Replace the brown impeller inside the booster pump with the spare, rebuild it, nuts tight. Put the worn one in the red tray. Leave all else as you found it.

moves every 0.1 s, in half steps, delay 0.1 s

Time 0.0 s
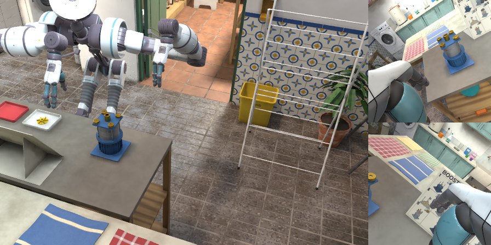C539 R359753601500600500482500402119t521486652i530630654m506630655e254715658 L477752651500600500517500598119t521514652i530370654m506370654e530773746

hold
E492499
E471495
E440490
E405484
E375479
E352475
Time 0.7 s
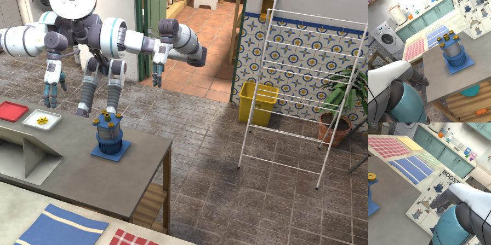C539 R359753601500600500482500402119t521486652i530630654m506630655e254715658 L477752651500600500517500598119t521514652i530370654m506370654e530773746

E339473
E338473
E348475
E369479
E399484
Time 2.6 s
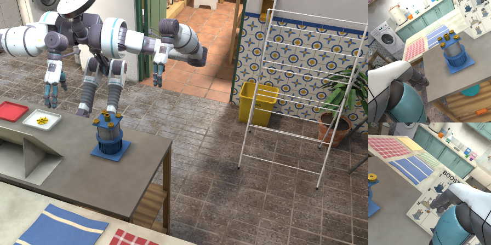C539 R360753601500600500482500402119t521486652i530630654m506630655e255715658 L478752651501600500517500598119t521514652i530370654m506370654e531773745

B501512500
B501514500
B500516500
B501519500
B501520500
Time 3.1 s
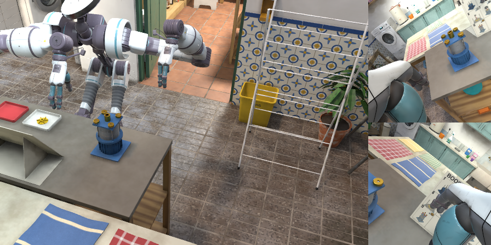C539 R367753599500600500482500402119t521486652i530630654m506630655e261715656 L484752649501600500517500598119t521514652i530370654m506370654e538773744

B501522499
B501524499
B501526500
B501527500
B501528500
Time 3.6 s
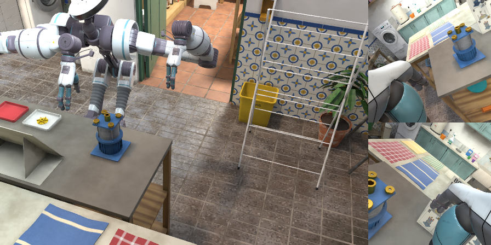C539 R377753597500600500482500402119t521486652i530630654m506630655e272715654 L495751647501600500518500598119t521514652i530370654m506370654e549773741

B501530500
B501532500
B502533500
B502535499
B502536500
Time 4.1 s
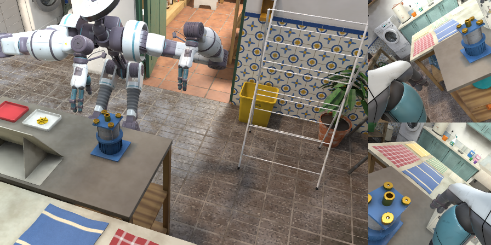C539 R392753594500600500482500402119t521486652i530630654m506630655e287715651 L510752644501600500518500598119t521514652i530370654m506370654e563773738

B501537499
B501538500
B501539499
B502540500
B502541500
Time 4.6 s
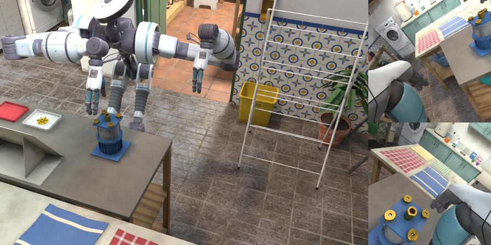C539 R410753590500600500482500402119t521486652i530630654m506630655e305715647 L528751640501600500518500598119t521514652i530370654m506370654e582773734

B502542500
B502543499
B502543499
B502543500
B502544500
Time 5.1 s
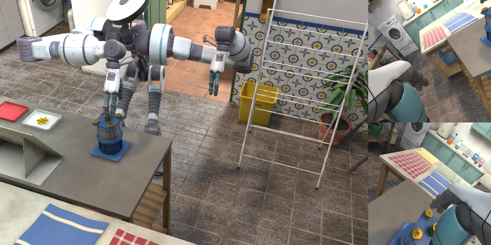C539 R431753585500600500482500402119t521486652i530630654m506630655e326715643 L548752635500600500518500598119t521514652i530370654m506370654e602773729

B502544500
B501545499
B501545500
B502545500
B502544500
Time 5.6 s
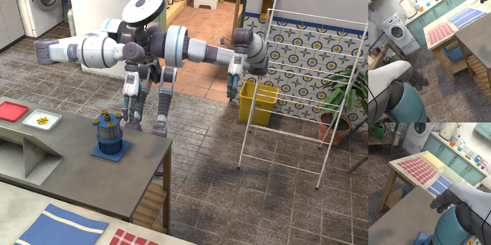C539 R452753581500600500482500402119t521486652i530630654m506630655e347715638 L570752630500600500518500598119t521514652i530370654m506370654e624773724

B502544499
B502544499
B502544500
B502543500
B502543500
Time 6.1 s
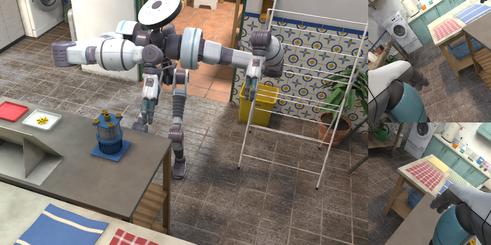C539 R474753576500600500482500402119t521486652i530630654m506630655e369715634 L591752625500600500518500598119t521514652i530370654m506370654e645773719

B502542499
B502542499
B501541500
B501540500
B501539500
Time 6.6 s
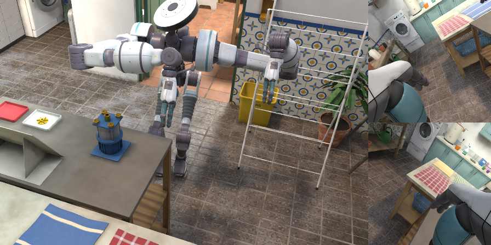C539 R494753571500600500482500402119t521486652i530630654m506630655e389715629 L612752620500600500518500598119t521514652i530370654m506370654e666773715

B502538499
B502537500
B502535500
B501534500
B501533499
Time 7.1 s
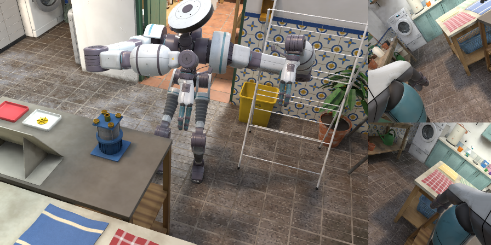C539 R512753567500600500482500402119t521486652i530630654m506630655e407715625 L630752616500600500518500598119t521514652i530370654m506370654e684773710

B501531499
B502530500
B501528500
B501527500
B501525500
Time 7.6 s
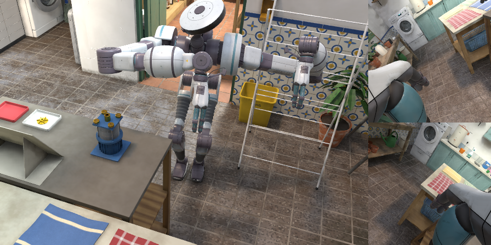C539 R527753564500600500481500402119t521486652i530630654m506630655e422715622 L645752612500600500518500598119t521514652i530370654m506370654e699773707

B501523500
B501521500
B501519500
B501518500
B501516500
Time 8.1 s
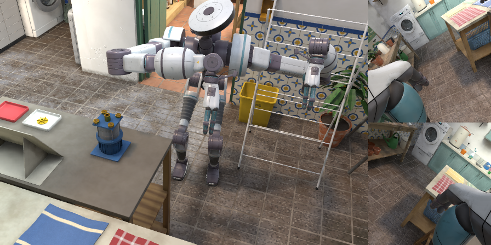C539 R538753561500600500481500402119t521486652i530630654m506630655e433715620 L656752610500600500518500598119t521514652i530370654m506370654e710773704

B500514500
B500512500
B500510499
B501508499
B501506500
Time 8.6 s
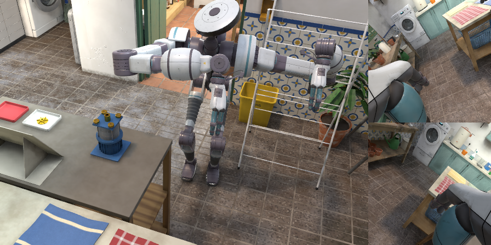C539 R545753560500600500481500402119t521486652i530630654m506630655e440715618 L663752609500600500518500598119t521514652i530370654m506370654e717773703

hold
hold
hold
hold
hold
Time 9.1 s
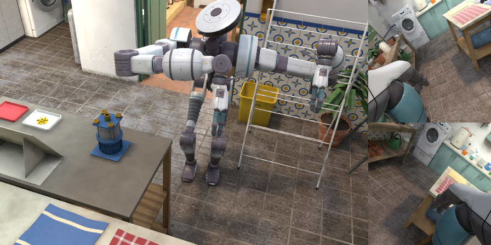C539 R546753559500600500481500402119t521486652i530630654m506630655e441715618 L664752608500600500518500598119t521514652i530370654m506370654e718773702

hold
hold
Ri499500500m500494500
Ri496500500m500465495
Ri493500499m501435470
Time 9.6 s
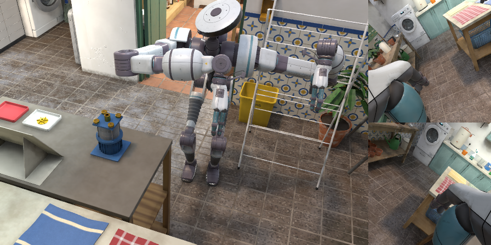C539 R546753559500600500481500402119t521486652i530630654m506629654e441715618 L664752608500600500518500598119t521514652i530370654m506370654e718773702

Ri493500499m502436449
Rm503461446
hold
hold
Rm500499496
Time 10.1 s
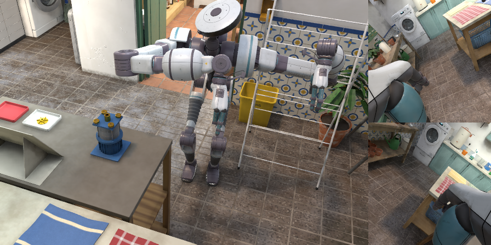C539 R546753559500600500481500402086t521486652i522629653m508555597e441715618 L664752608500600500518500598119t521514652i530370654m506370654e718773702

R498500499t500501500i500493502
R482500505t500504501i500489502
R457500511500502500500t500507501i500486501
R426498520500504500500t500509501i500488500
R404498525500506500500t500511501i500489500e423506550
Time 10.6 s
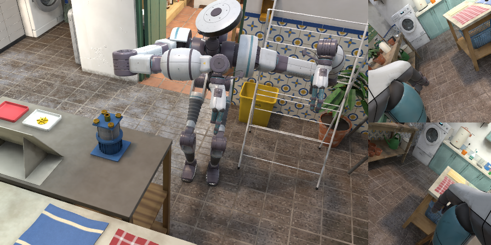C539 R543753560500600500481500402076t522490653i522618655m508554593e438716619 L664752608500600500518500598119t521514652i530370654m506370654e718773702

R391496528500508500500t500511500i500490500e414506561
R387496528500508500500t500511500i500489500e413510567
R386494530502508501500t500511500i500489500e416512571
R386496530502510501500t500511500i500489500e420510575
R387492528502510501500t500511500i500489500e423510579
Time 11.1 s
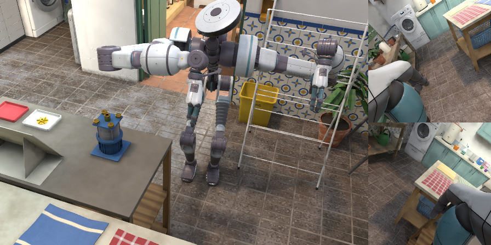C539 R517752567500600499475499403051t522507653i522601654m508554593e417719634 L664752608500600500518500598119t521514652i530370654m506370654e718773702

R387494528502510501500t500510500i501489500e429514579
R387490528502510501500t500510500i501489500e432514583
R386492530502510501500t500510500i501489500e435518586
R387492528500512500500t500510500i500496500e441518587
R389494529500512500500t500510500i500496500e445520589
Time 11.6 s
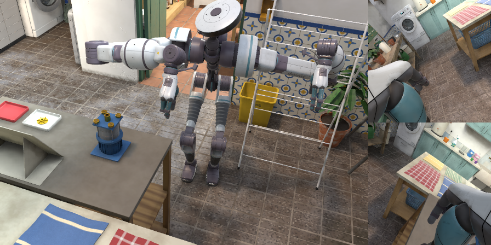C539 R488750574500600500467500406027t522522653i523584655m508554593e399722655 L664752608500600500518500598119t521514652i530370654m506370654e718773702

R387492528502512501500t500511500i500497500e453518586
R386492530502512501500t500506499i501492499m500500499e456520588
R386492530501514503500t499500500i500500501m500501500e461518586
R387494528499514502500t500501500i500500501e465518587
R387494528500514500500t500504499i500498499m500500501e472520582
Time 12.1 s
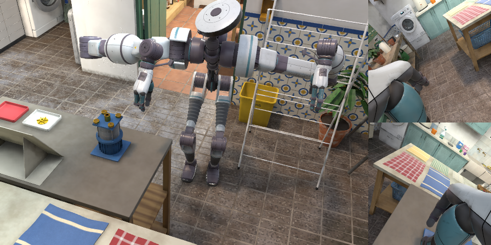C539 R460749582500600500457500410012t522534653i524577654m508554592e386727677 L664752608500600500518500598119t521514652i530370654m506370654e718773702

R387496528500514500500t502520495i503481494m500500497e473522585
R386498530502516501500t500502500i500501500m500499500e479522576
R387500528501516503500m500500501e481520577
R391506528501518503500i498511503m500500502e484522570
R399510525499518502500e489518566
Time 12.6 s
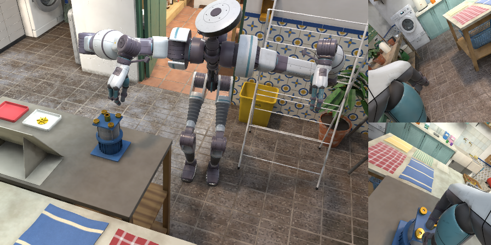C539 R431748589501600500446500416004t522540652i524575654m508554592e380733698 L664752608500600500518500598119t521514652i530370654m506370654e718773702

R416520522500516500500t500499500
R434526517500514500500
R460530510499510502500
R483530503499506502500
R500522500
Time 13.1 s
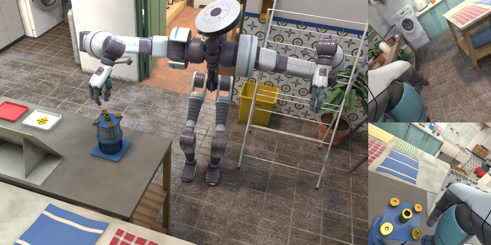C539 R412753594501600500435500424009t522537653i523579655m508554593e378737711 L664752608500600500518500598119t521514652i530370654m506370654e718773702

hold
hold
hold
R489522499
R480542500
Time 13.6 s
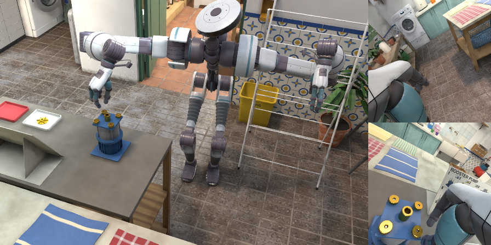C539 R412755594500600499435500424009t522537653i523579655m508554593e378738712 L664752608500600500518500598119t521514652i530370654m506370654e718773702

R482548500
R495534502500500500500
R513518510
R525506516
R529498499
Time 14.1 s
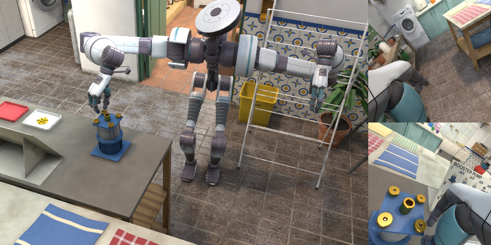C539 R410764596500600500435500424009t522537653i523579655m508554593e378740715 L664752608500600500518500598119t521514652i530370654m506370654e718773702

R528498473
R540500462
R548502465i501493498e507486448
R521500461i502490498e505488461
R480498459500500500500e504492473
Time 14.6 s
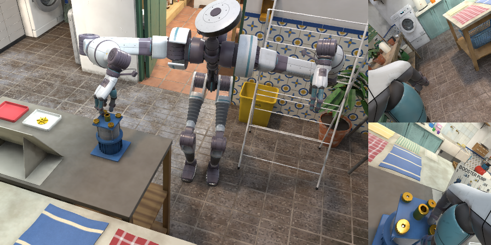C539 R419764590500600500435500424010t522537653i523581655m508554593e378739707 L664752608501600500518500598119t521514652i530370654m506370654e718773702

R459500483i500498500
R462502520i500501500
R459502536i499502501
R454502536t492503500
R477504540t488507499
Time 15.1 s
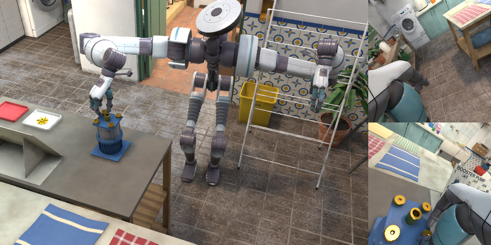C539 R411763590500600500434500424018t529528654i523578655m508554593e378739708 L665752608500600500518500598119t521514652i530370654m506370654e719773702

R513508542t491512498
R537504515t498505499
R540498481t502501500
R543498465t503499500i500499499
R546500464
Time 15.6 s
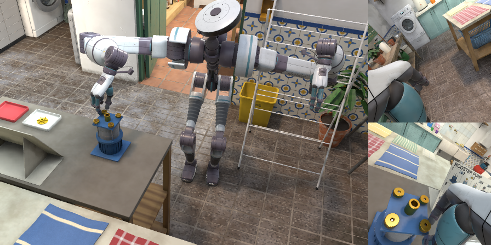C539 R414764593500600499434499425012t520538653i522586656m508554593e378740713 L664751608501600500519500598119t521514652i530370654m506370654e718773702

R518500462t501499500i502490498e506488459
R479498459i501492498
R460498486i500498500
R462502520i499501500
R460500534i500502501
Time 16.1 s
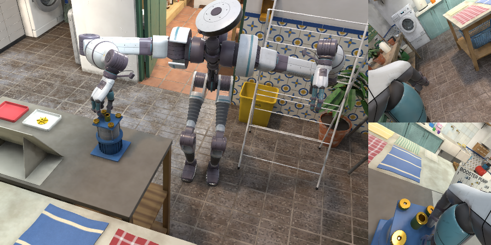C539 R414764586500600500435500424010t526536654i523577654m508554593e379738704 L664752608500600500518500598119t521514652i530370654m506370654e718772703

R453502533t492503499
R477504540t489508498
R512506544t491513498
R537504515t498506499
R538498480t502500500
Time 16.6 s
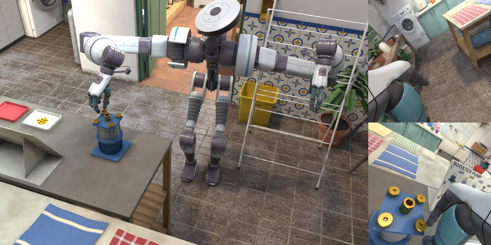C539 R411764596500600499434500425008t518539653i524579655m508554593e378740715 L663751608501600500519500598119t521514652i530370654m506370654e718773703

R541498464
R545500466i501493499e504486449 Le501500498
R518500462i501491498
R480498459i501492498
R461500484i500498499
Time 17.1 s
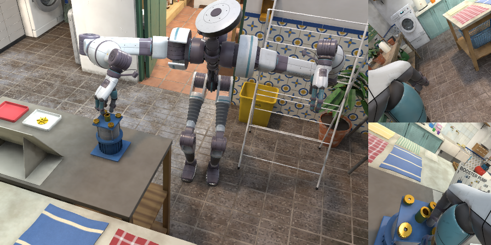C539 R418764587500600500434500425008t521538653i523578655m508554593e378738705 L664752608500600500518500598119t521514652i530370654m506370654e719773703

R462502520i500501500
R459502536t498501500
R454502536t492502500i500502501
R476506542t489507499
R512506544t491512497
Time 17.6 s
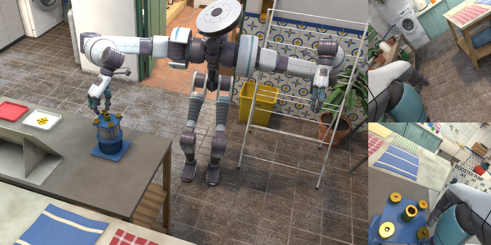C539 R409763592500600500434500425017t523530655i524579655m508554593e378740711 L665752608500600500518500598119t521514652i530370654m506370654e719773703

R537504515t498506499
R539498479t501501500
R542498462t503499500
R547500467t502498500i501494498e506486450
R518500462i501491498e505486461
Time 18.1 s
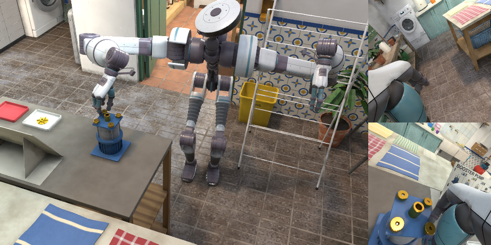C539 R416764591500600500434500425012t521538653i523586656m508554593e378740710 L664752608501600500518500598119t521514652i530370654m506370654e718773702

R480498459i501492498
R461500484i500499500
R462502520
R459500536
R452502535t493503500
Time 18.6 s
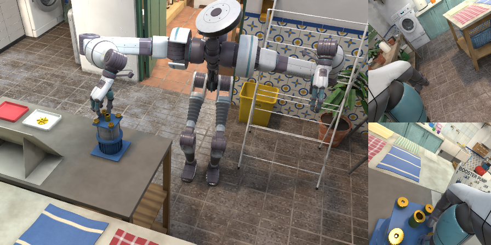C539 R413764588500600500435500424014t529532654i523578654m508554593e378739706 L665752608500600500518500598119t521514652i530370654m506370654e719772703

R477504540t490509499
R512504545t493513498i500501500
R528500535t499505499
Rt502500500
R504498502
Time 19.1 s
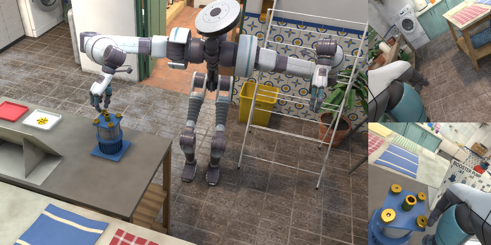C539 R412764597500600499434499425008t519539653i523580655m508554593e377741716 L664752608500600500519500598119t521514652i530370654m506370654e718772702

hold
Rt501499500
R507498490i500498500
R518498471
R532500460
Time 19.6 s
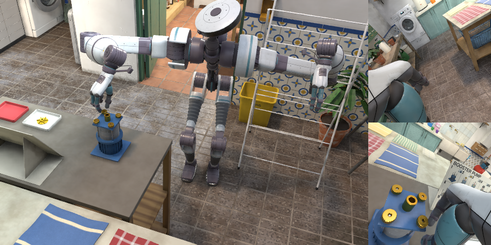C539 R412764597500600500434500425010t521537653i523581655m508554593e378740715 L664751608501600500518500598119t521514652i530370654m506370654e719772703

R548502463i501495499
R537502464i501491499e505488456
R498498457i502490498e505488467 Le499504497
R468498469
R461502503i500499500
